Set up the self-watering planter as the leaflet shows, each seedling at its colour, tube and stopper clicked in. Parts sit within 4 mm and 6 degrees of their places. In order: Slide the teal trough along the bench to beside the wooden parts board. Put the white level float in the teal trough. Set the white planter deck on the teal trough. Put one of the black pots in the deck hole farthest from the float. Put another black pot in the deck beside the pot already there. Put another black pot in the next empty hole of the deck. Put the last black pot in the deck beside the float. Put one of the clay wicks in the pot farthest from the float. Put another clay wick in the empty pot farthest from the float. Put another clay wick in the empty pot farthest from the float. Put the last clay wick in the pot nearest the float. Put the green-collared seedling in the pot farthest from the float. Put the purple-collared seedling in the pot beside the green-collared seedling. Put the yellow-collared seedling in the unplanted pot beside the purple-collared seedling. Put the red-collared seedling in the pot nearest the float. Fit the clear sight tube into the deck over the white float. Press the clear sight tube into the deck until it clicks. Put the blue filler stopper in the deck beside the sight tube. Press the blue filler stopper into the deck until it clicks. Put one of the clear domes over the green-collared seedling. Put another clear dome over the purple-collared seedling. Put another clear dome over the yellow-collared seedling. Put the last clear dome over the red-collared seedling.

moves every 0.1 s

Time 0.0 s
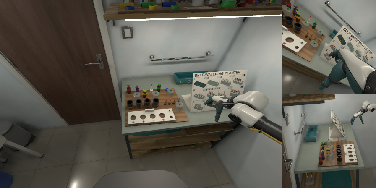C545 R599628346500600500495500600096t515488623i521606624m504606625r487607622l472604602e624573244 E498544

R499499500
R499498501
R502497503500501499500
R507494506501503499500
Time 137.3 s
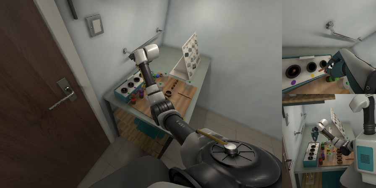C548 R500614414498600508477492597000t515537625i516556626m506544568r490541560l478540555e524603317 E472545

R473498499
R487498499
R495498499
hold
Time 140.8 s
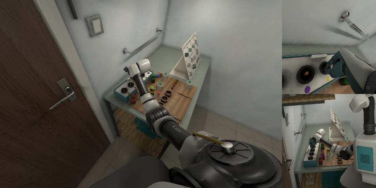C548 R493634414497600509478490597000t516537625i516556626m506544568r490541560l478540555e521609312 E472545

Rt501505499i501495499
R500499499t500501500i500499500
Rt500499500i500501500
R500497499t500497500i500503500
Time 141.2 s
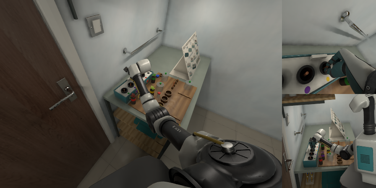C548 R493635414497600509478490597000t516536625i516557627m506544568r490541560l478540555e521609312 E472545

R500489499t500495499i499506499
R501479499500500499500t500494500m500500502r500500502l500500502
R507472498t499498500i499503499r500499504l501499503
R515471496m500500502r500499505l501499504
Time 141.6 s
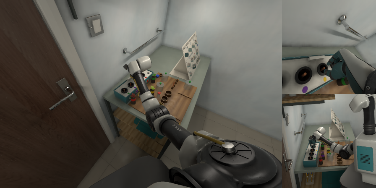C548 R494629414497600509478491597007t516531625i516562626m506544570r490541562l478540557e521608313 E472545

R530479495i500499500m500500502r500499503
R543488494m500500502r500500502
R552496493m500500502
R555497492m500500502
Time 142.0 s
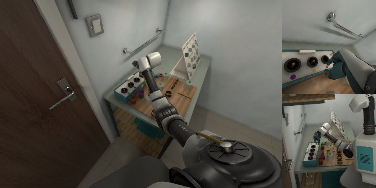C548 R509623413497600509478491597006t515532625i516561626m506544572r490540566l479539559e533610314 E472545

R556498492
R556498492
R555498493m500499501
R555497493500499499500
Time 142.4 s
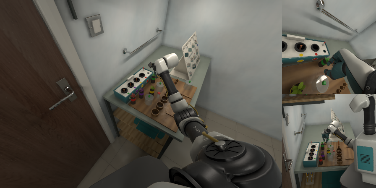C548 R528624410497600509478491597006t515532625i516561626m506544573r490540566l479539559e556610311 E472545

R556498493
R556498492
R552498492
R547497493
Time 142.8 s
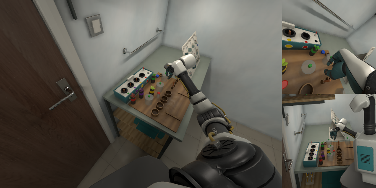C548 R552623408498600509477491597005t515532625i516561626m506543574r490540566l479539559e579602306 E472545

R537498495
R525498496
R512498497
R504498498
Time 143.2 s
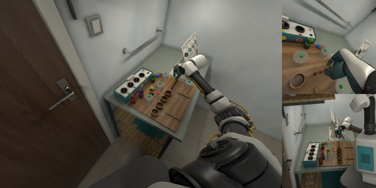C548 R564623407498600509477491597005t515532625i516561626m506543574r490540566l479539559e590594303 E472545

hold
hold
hold
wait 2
R500505498499500500500t500498500i499503500
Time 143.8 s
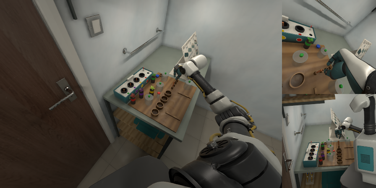C548 R564623407498600509477491597005t515532625i516561626m506543574r490540566l479539559e591593302 E472545

R500512498
R499519498i500502500
R499521498
R500519498
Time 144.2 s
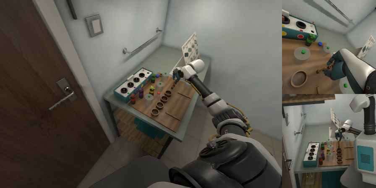C548 R564631407498600508477492597008t515530625i516563626m506543574r490540566l479539559e589597302 E472545

R500514499
R500507499
hold
hold
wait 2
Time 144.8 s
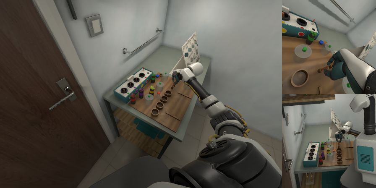C548 R564635407498600508477492597008t515530625i516563626m506543574r490540566l479539559e587599301 E472545

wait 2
R499499499t500507500i500494500
R499499500
Rt500507500i500494500
Rt500507500i501494500
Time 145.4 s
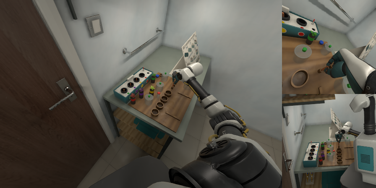C548 R564635407498600508477492597000t515537625i516558626m506543574r490540566l479539559e587599301 E472545

Rt500502499i500497499
Rt501506497i501493497m500500499r500500499
Rt501508496i501492496m500500497r500500497l500500497
Ri501493497l501500497
Rt501509498i501493498m500500497r500500497
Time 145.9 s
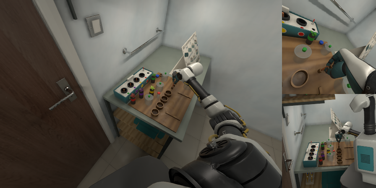C548 R564635407498600508477492597000t515538624i516556625m506543572r490540563l479539557e587599301 E472545

R499497498t501508498m500500497r500500497l501501497
R499489498m500500497
R499478499m500500497r500500497l500500498
R500464499m500500497l500501498
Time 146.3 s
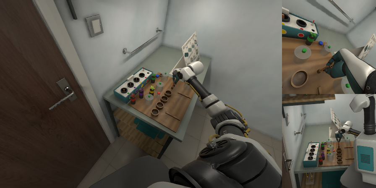C548 R564632407498600508477492597000t515538624i516556626m506544568r490540560l479540554e588598301 E472545

R499454499
R494449501m500500497r500501498
R487453503
R474465508
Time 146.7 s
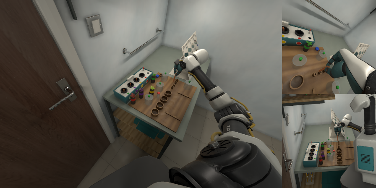C547 R562614408498600508477492597000t515538624i516556626m506544565r490541558l479541553e589592306 E472545

R463478513m500501499r499501499l500501499
R452489517
R448494518
R446497518501500500500
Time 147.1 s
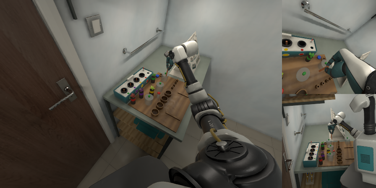C548 R546609414498600508477492597000t515538624i516556626m507545564r490542557l478542552e566599316 E472545

R446497518
R446497517
R447497517
R447498518
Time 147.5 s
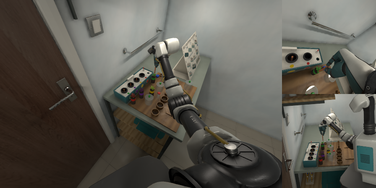C548 R525608421498600508477491597000t515538624i516556626m507545564r490542557l478542552e542598323 E472545

R448498518
R453502516
R462507512
R476513507
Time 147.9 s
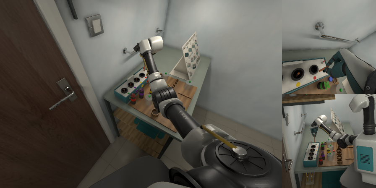C548 R507610428498600508477492597000t515538624i516556626m507545564r490542557l478542552e525591326 E472545

R488515503
R497510500
hold
hold
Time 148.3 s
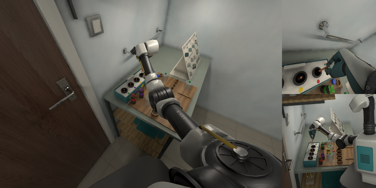C548 R504614429498600508477491597000t515538624i516556626m507545564r490542557l478542552e523591326 E472545

hold
hold
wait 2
R500509498
R500521498
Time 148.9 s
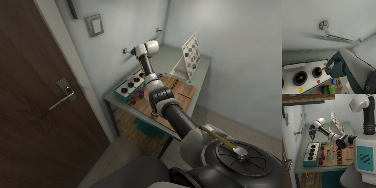C548 R504617429498600509477491597000t515538624i516556626m507545564r490542557l478542552e523591325 E472545

R500529498
R499527499
R499521499
R499514498
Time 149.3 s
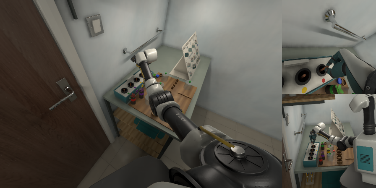C548 R503627429498600509477491597000t515538624i516556626m507545564r490542557l478542552e523594324 E472545

R500509498
R500508498
R500508498
R500507498
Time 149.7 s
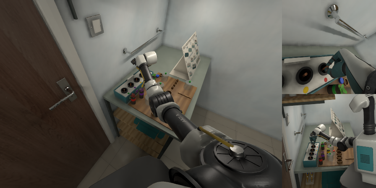C548 R503631429498600509477491597000t515538624i516556626m507545564r490542557l478542552e523595323 E472545

R500504499
R499500499
hold
hold
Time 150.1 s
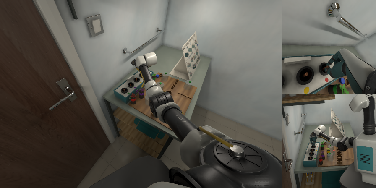C548 R503632429498600509477491597000t515538624i516556626m507545564r490542557l478542552e523596323 E472545

R500498498
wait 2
R500501499
R500505499
R500504498
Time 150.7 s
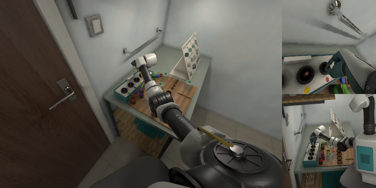C548 R503634429498600509477491597000t515538624i516556626m507545564r490542557l478542552e523596323 E472545

hold
hold
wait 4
R500499499t501504499i501496499
Rt500499500i500499500
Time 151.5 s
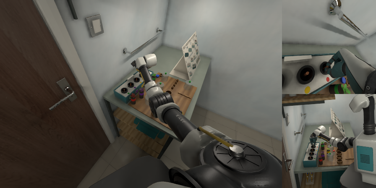C548 R503634429498600509477491597000t515538624i516557626m507545564r490542557l478542552e523596323 E472545

Rt500498500i500502500
R499497498t500496500i499504500
R499492498
R499488498t500497500m500500501
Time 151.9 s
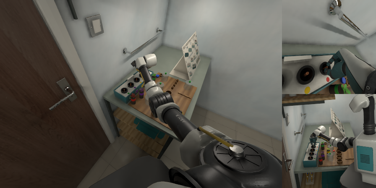C548 R503634429498600509477491597003t515534625i516560626m507545564r490542557l478542552e523596323 E472545

R500485499m500500502r500500502l500499501
R500486498r500499504l500500503
R500490498m500498505l500498505
Rm500499504l500499503
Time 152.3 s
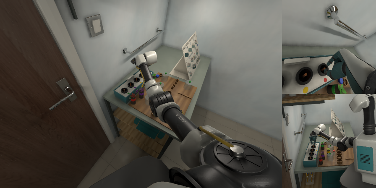C548 R503630429498600509477491597005t515533625i515561626m507544567r490541561l478541555e523595323 E472545

Rr500500502
Rm500500502r500500502l501500502
Rm500500502
Ri500501500
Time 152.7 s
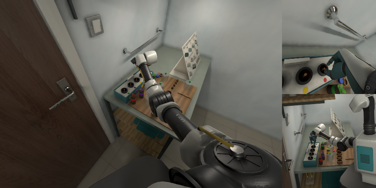C548 R503629429498600509477491597005t515533625i515561626m507543571r490541563l479540557e523595323 E472545

Rt500492501i500510501m499500509r500500501
Rt500477502i500525502m498506529
Rt500464500i503536500m498531548r500500502l500500501
Rt500464497i507533497m498554543
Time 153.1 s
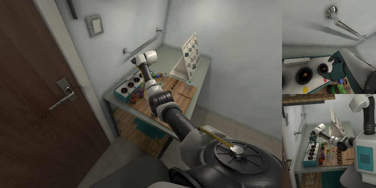C548 R503629429498600509477491597028t515519626i515578628m507545591r490541564l479540558e523595323 E472545

Rt500476496i508521496m501554524r500500502
Rm503532505r500499501l500499501
Rm502515500
Rt500498500
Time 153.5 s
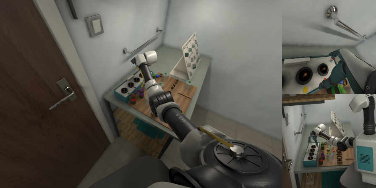C548 R503630429498600509477491597096t515489623i523606624m506602625r490540566l478539559e523595323 E472545

Rt500501501i500499501m501499500
R501493498500501500500t500518502i500488502m500489500
R502485498499503500500t500516502i500487501l501500500
R507480498499506500500t500512500i500487500m500489500
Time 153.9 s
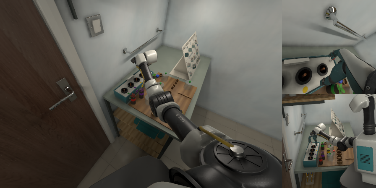C548 R504628429498600508478492597080t515501625i523595626m506596626r490540566l478539560e523595323 E472545

R511481497499510500500t500508499i500490499m500489499
R517488495499514500500t500510500i500489500m500488500
R520493494499517500500t500506500i500489500m500488500
R523497494499518500500t500505500i500495500m500495500
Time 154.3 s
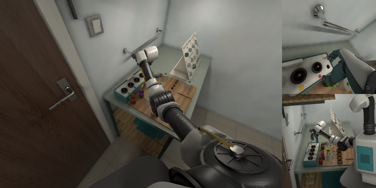C548 R510623428499600507495493600056t515511625i523582625m506582625r490540566l479539560e524596323 E472545

R523497495499518500500t500503500i500496500m500496500
R523498495499518499500t500503500
R523498495499519499500t501500500i500499500m500499500
R522499494498519500500t501511499i500494500m500494499r500501499l500500499
